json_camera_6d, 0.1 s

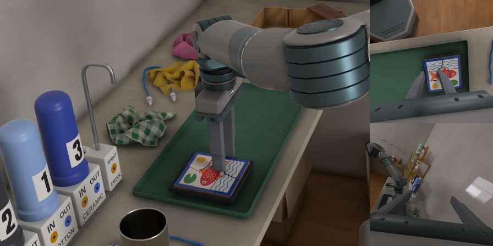R 136 -496 1265, -76 55 -36, -65 -65 39, 128. L 77 68 1221, 9 85 52, -39 51 -76, 43. Base. Camera 739, -9 -85 -52
{"right": {"position": [0.136, -0.496, 1.265], "rotation": [0.021, -0.532, -0.847, -0.655, -0.647, 0.391], "gripper": 0.128}, "left": {"position": [0.077, 0.068, 1.221], "rotation": [0.915, 0.139, -0.379, -0.394, 0.510, -0.764], "gripper": 0.043}, "base": [0.000, 0.000, 0.000]}

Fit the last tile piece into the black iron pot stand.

{"right": {"position": [0.136, -0.496, 1.265], "rotation": [0.022, -0.532, -0.847, -0.654, -0.648, 0.390], "gripper": 0.128}, "left": {"position": [0.077, 0.065, 1.220], "rotation": [0.915, 0.140, -0.379, -0.394, 0.510, -0.765], "gripper": 0.051}, "base": [0.000, 0.000, 0.000]}
